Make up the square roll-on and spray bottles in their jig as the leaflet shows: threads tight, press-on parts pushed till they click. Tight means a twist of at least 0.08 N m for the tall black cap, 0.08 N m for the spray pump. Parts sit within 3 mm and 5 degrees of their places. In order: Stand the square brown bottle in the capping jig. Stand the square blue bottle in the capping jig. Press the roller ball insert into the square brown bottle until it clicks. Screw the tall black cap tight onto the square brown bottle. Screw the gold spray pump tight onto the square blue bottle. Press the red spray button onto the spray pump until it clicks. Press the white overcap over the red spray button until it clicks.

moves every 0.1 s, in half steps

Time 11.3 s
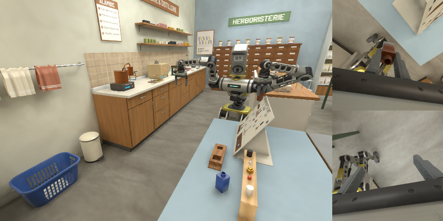C520 R535579648500600500423500563110e600521615 L674580537500600500400500492027e744541534

L498530503500506500500
hold
L500500500
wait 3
B500500498
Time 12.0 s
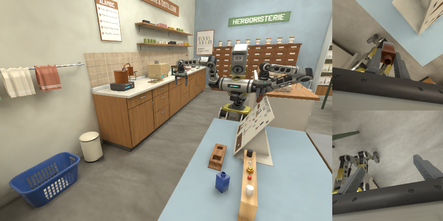C520 R535579648500600500423500563110e600521615 L674583537500600500400500494027e744543534

B500500492
B500500482
B500500471
R499500502 B500500462
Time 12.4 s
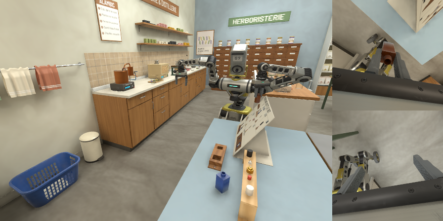C520 R536579653500600500425500566110e599521619 L670583537500600500400500498027e739543530

L497500501 B501500454
R501500503 B501500447
B500500440
B500500433
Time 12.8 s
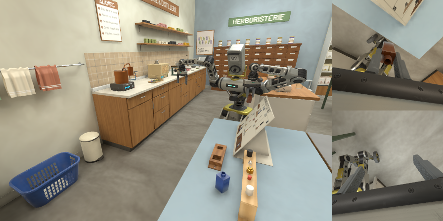C520 R541579676500600500437500578110e597521631 L653583538500600500401500515027e721543521

B500500428
L498500499500502500500 B501500425
B501500422
B501500420
